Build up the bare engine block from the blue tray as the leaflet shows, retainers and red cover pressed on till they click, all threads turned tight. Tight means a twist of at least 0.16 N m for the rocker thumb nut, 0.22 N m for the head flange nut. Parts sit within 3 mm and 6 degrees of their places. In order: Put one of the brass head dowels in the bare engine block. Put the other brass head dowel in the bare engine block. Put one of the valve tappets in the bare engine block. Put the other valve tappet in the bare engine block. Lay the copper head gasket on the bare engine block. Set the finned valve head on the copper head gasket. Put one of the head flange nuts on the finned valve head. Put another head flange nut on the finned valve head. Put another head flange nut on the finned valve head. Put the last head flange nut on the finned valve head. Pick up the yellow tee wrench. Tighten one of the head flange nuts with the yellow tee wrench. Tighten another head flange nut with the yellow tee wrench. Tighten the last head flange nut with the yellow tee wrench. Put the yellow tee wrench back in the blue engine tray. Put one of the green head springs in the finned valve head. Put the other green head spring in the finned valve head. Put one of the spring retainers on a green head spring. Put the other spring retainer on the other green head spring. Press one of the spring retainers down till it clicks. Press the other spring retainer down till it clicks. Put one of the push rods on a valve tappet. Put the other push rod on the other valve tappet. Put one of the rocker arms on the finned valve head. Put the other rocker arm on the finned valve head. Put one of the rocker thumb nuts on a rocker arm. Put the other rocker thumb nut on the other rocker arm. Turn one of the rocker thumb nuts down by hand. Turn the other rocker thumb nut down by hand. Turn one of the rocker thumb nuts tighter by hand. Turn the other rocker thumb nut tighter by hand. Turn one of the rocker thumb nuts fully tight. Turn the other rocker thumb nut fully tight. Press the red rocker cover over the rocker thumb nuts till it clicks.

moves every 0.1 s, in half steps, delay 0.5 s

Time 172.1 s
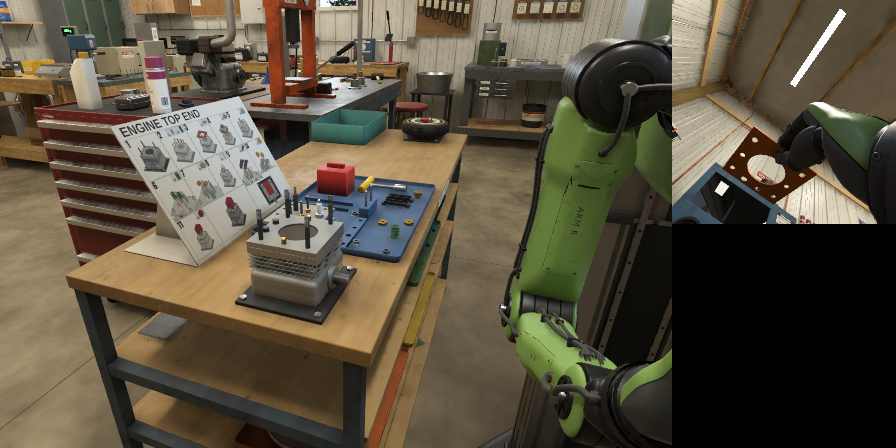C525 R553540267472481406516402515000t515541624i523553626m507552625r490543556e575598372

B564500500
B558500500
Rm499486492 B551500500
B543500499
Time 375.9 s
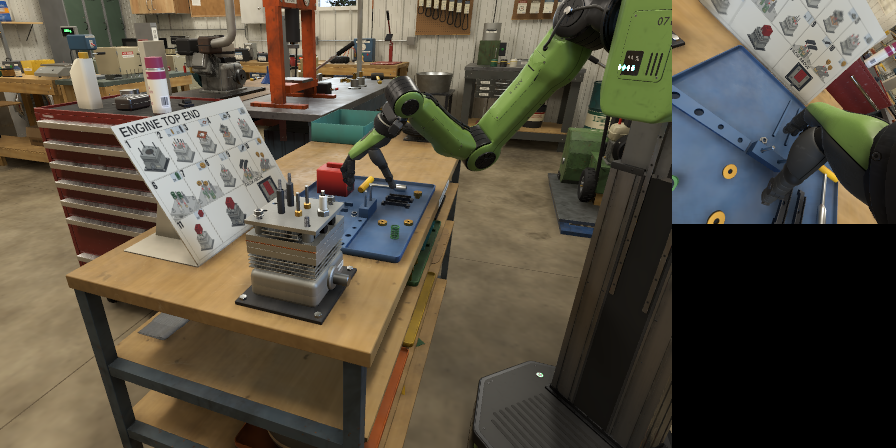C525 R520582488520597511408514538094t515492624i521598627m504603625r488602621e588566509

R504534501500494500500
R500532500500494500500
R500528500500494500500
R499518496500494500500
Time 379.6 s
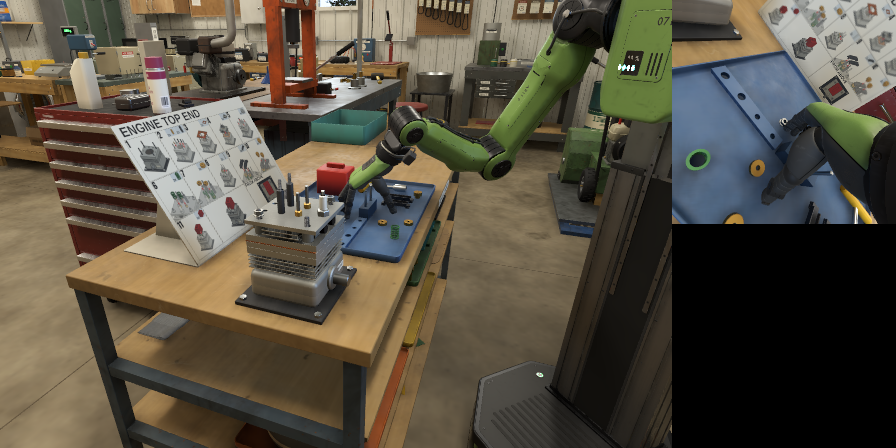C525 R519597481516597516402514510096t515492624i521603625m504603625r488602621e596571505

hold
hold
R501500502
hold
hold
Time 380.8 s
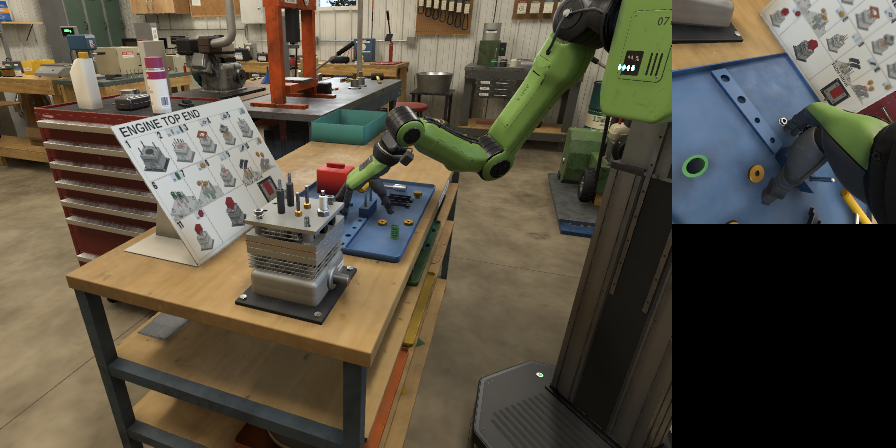C525 R519597480515597516401514509096t515492624i521603625m504603625r488602621e596571504

R485500492
R480500496
R477500499
R477500501500502500500
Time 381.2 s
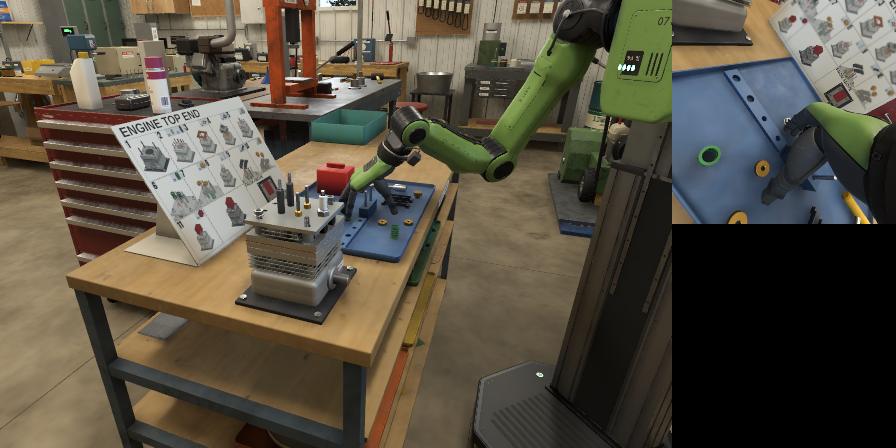C525 R520597478514598517401514503096t515492624i521603625m504603625r488602621e597572503

R478498503
R480500502500502500500
hold
R496500499
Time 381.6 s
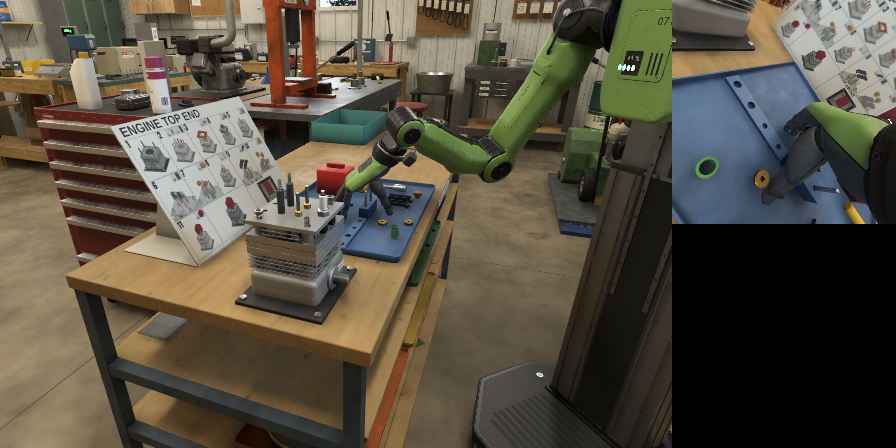C525 R516597477514597517401514502096t515492624i521603625m504603625r488602621e594571501

R500500500
hold
hold
R500478500500502500500
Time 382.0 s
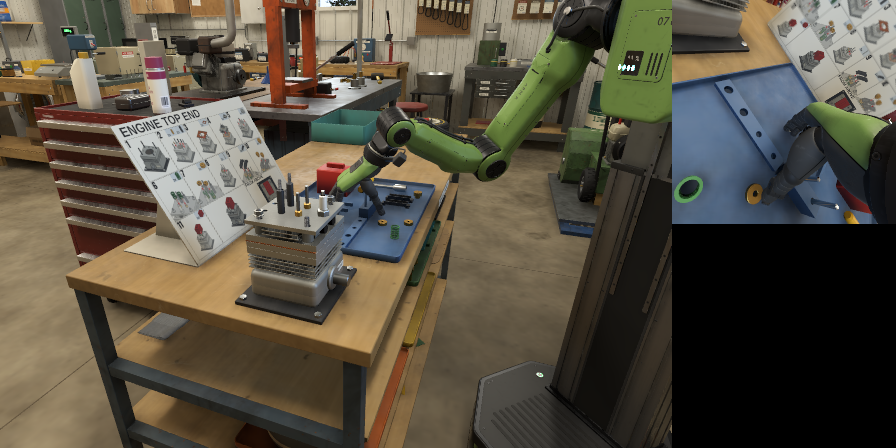C525 R512597477515597517401514503096t515492624i521603625m504602625r488602621e592570500

R500460500500506500500
R500468500
hold
hold
hold
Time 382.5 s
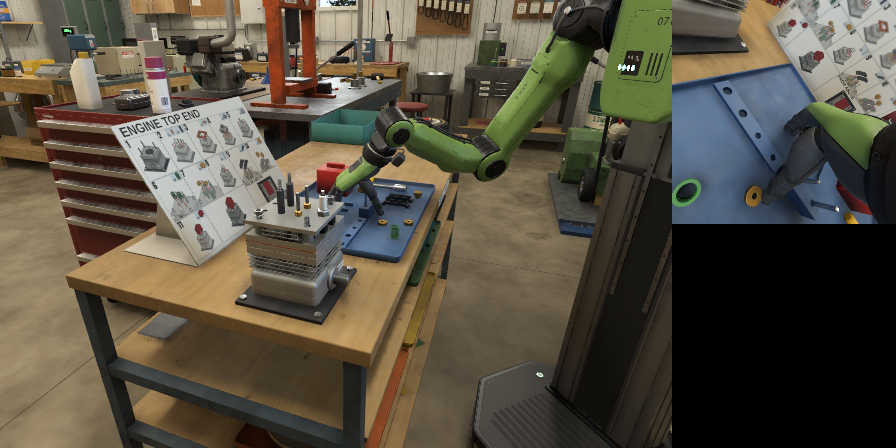C525 R512596477515597517401514503096t515492624i521603625m504602625r488602621e591570500

Rm500499500
Rt500499500i498501500m500485499r500492501
Rt500497499i496502499m500457485r500469496
Rt500497499i495502499m502447461r501443471
Rt500497499m502463454r502451452
Rm502486468r501475453
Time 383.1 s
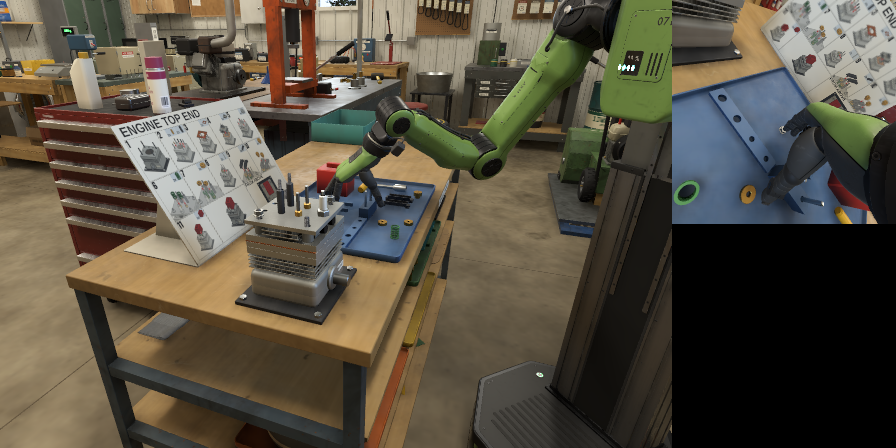C525 R512591477515598516401514506096t515492624i521603625m504602625r488602621e589569500

hold
Ri499501500m500499496r501499491
Rr501500497
R494496500499502503500t500513501i499492501
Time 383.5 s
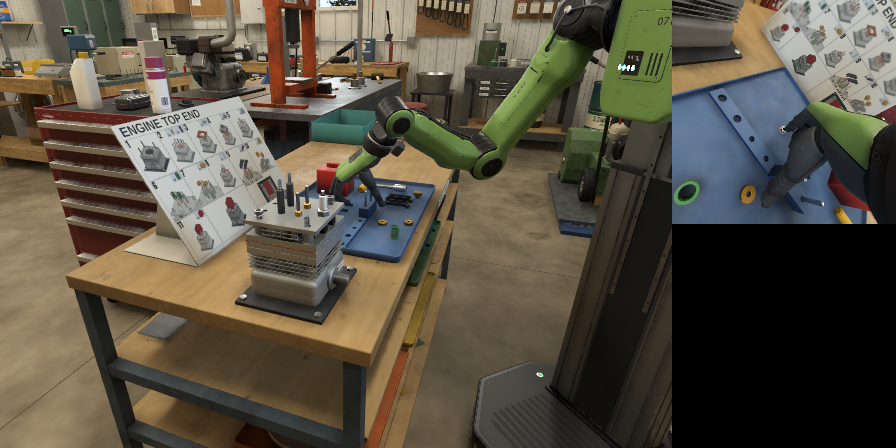C525 R512591477515597516401514506073t515489623i517604625m505550597r489553604e589569500

R482492502496506508500t500517500i500488501
R468494506492512513500t500514498i500489500
R454506508489514518500t500510493i500494498
R447516511486514521500t501512485i500491488
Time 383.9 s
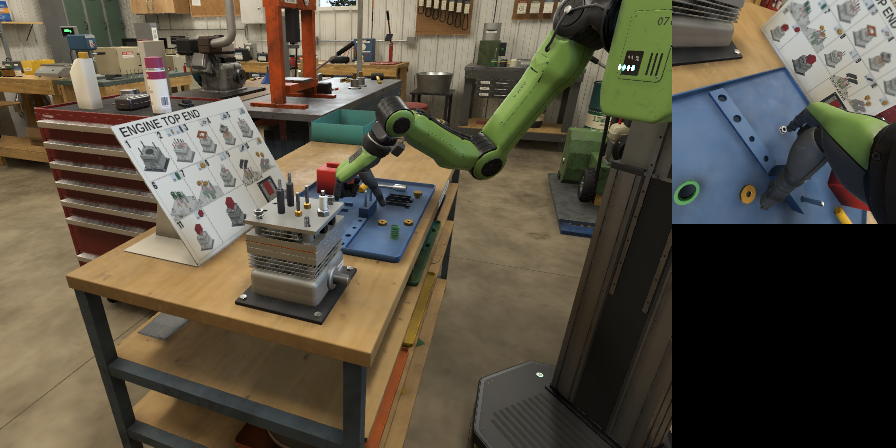C525 R512591477515597516401514506072t515487623i516605624m506544576r490540567e589569500

R447522513485514524500t501510486i501488482
R459526511487510519500t501511490i501490485
R477530507493504511500t500510496i501491493
R490524503496500506500t500507499i501490499
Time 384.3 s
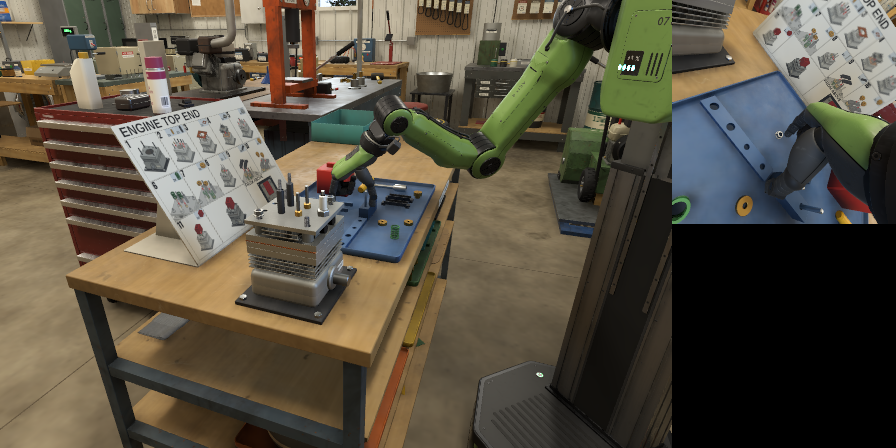C525 R508590478511599513401509510049t515503623i515591626m506543575r490540566e588568501

R497512503t500502500i500495500
Ri500495500
Ri500497500
R500500500500500500500t500503500
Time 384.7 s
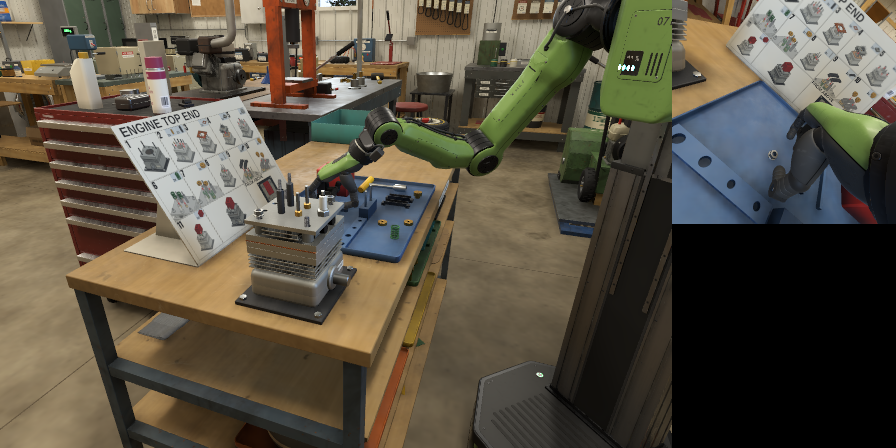C525 R497595479497600503402496519028t517517608i516578609m506543575r490540566e588568503

Rt500500499
Rt501504498i501496498m500500498r500500499
Rt501502500i500500499m500500499r499500500
Rt500502500i500497499
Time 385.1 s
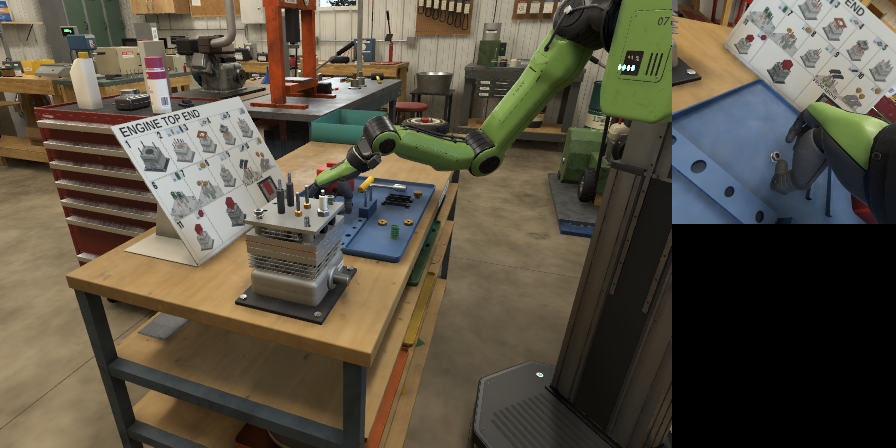C525 R496598480494600501402494520018t517523607i517568608m506543575r490540566e589568504

R501506497500498500500i500502501m500500501r500500501
R501518496500496500500
R501526496500496500500
R501526497500496500500
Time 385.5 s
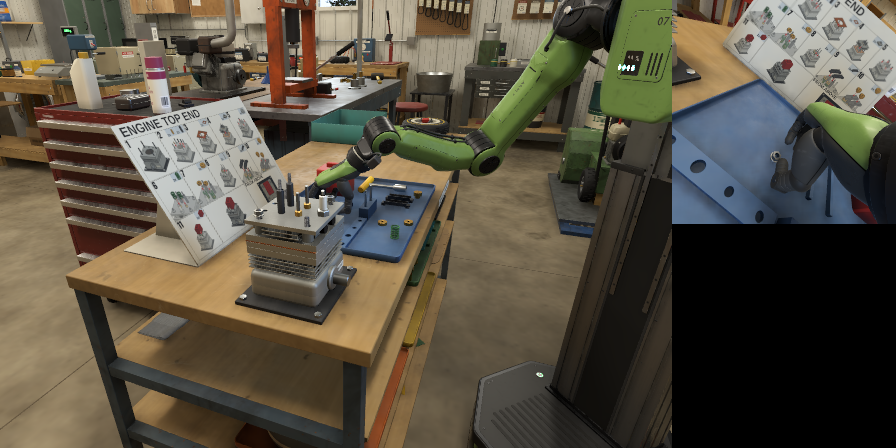C525 R496598480494600501402494520013t517526606i518565607m506543573r490540565e589568504

R502520499
hold
hold
hold
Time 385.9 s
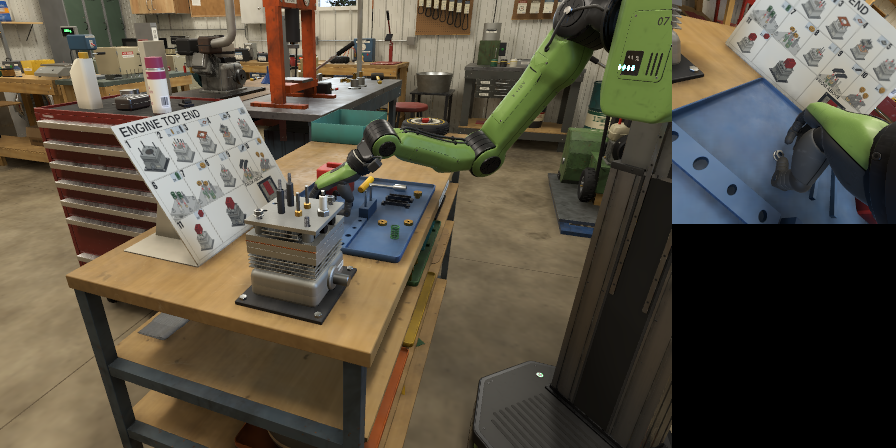C525 R496601479494600501402494518013t517527606i518567608m506543574r490540566e590568503

Rt501504500i500495500
hold
Rt500504500i500495500
Ri501495500
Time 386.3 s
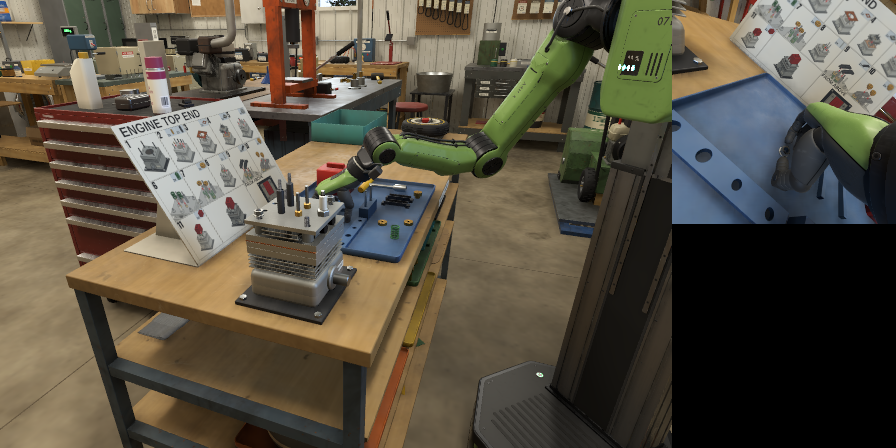C525 R496604479494600501402494516013t517527606i518567608m506543574r490540566e591569503

R500500500t500502500i501495500
Rt500502500i500495500
Rt500499500i500499499
Rt500501499i500498498m500500499r500500499
Rt501502499i501497498m500500497r500500497
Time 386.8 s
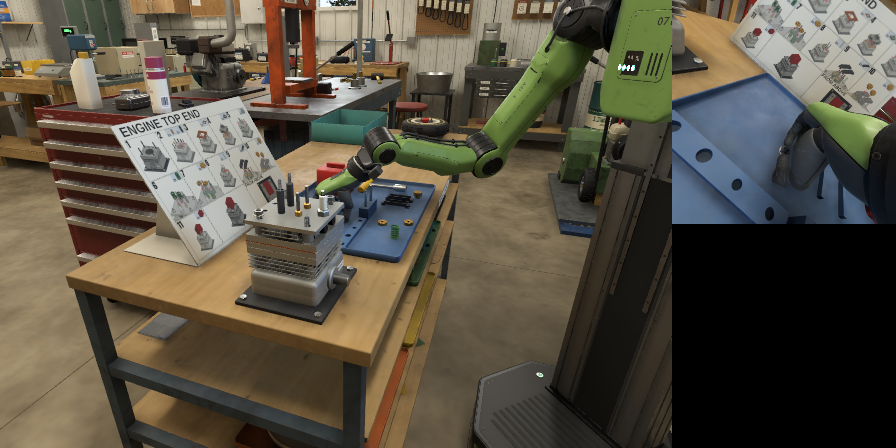C525 R496604479494600501402494516006t517531606i518561608m506543574r490540566e591569503

Rt501503499
Rt500501499m500500497r500500497
Rt500501499i500497499m500500497r500500497
hold
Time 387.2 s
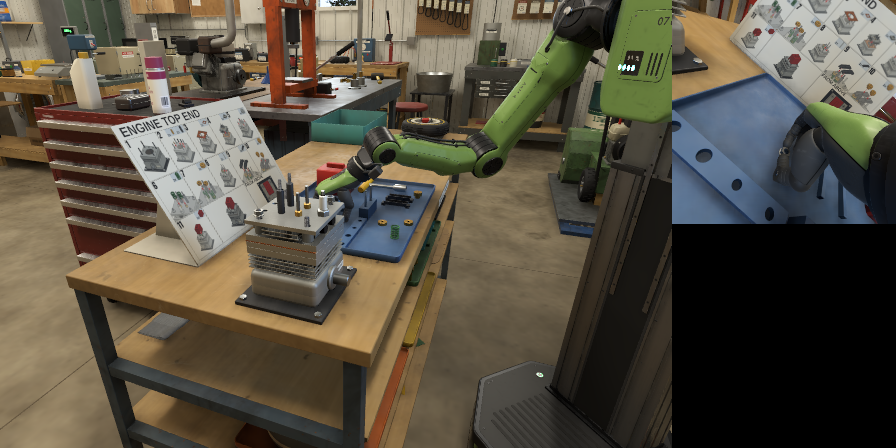C525 R496604479494600501402494516005t517531606i518559608m506543574r490540566e591569503

Rr500501498
hold
hold
R500492500
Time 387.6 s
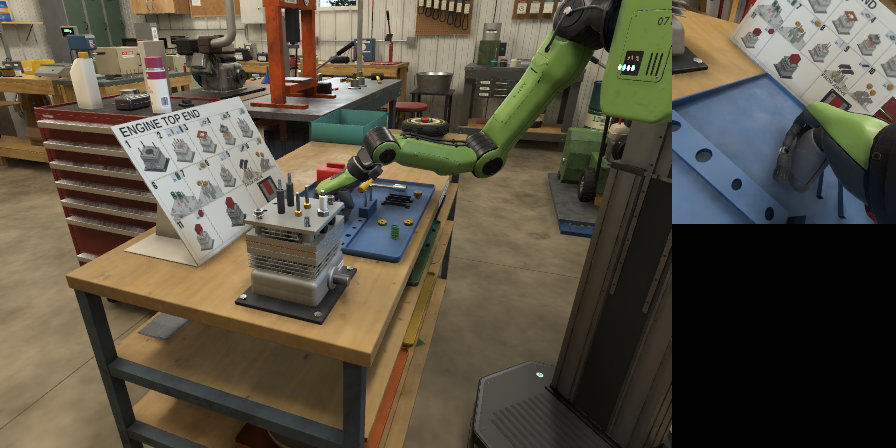C525 R496604479494600501402494517004t518532606i519559608m506543570r490540563e591569503

R500482500500502500500
R500470500500504500500
R500466500500504500500
R500476500
hold
